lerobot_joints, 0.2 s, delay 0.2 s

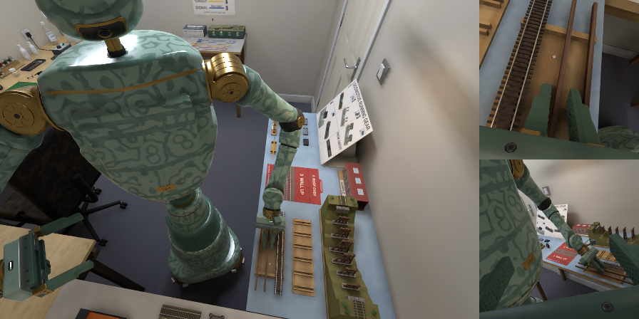R joints 24 51 -25 108 -69 94 -102, 322 -155 1258, -32 95 -7, 95 31 -5, 110. L joints -9 51 -48 89 -47 -12 -83, 300 306 826, 65 -28 -71, -39 -92 0, 19. Torso joints 525. Base. Camera 580 146 1726, -63 14 -76, 25 97 -3
{"right_j1.pos": 23.6, "right_j2.pos": 51.2, "right_j3.pos": -25.5, "right_j4.pos": 108.3, "right_j5.pos": -68.5, "right_j6.pos": 94.3, "right_j7.pos": -102.1, "right_grip.pos": 100, "left_j1.pos": -9.3, "left_j2.pos": 50.9, "left_j3.pos": -47.5, "left_j4.pos": 88.6, "left_j5.pos": -47.4, "left_j6.pos": -12.5, "left_j7.pos": -83.0, "left_grip.pos": 18, "t1.pos": 525.2, "forward.pos": 0.0, "left.pos": 0.0, "turn_left.pos": 0.0}

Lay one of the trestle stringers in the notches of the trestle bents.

{"right_j1.pos": 23.6, "right_j2.pos": 51.2, "right_j3.pos": -25.5, "right_j4.pos": 108.3, "right_j5.pos": -68.5, "right_j6.pos": 94.4, "right_j7.pos": -102.2, "right_grip.pos": 100, "left_j1.pos": -9.2, "left_j2.pos": 51.1, "left_j3.pos": -47.7, "left_j4.pos": 88.7, "left_j5.pos": -47.1, "left_j6.pos": -12.7, "left_j7.pos": -83.0, "left_grip.pos": 0, "t1.pos": 525.2, "forward.pos": 0.2, "left.pos": -0.1, "turn_left.pos": 0.0}
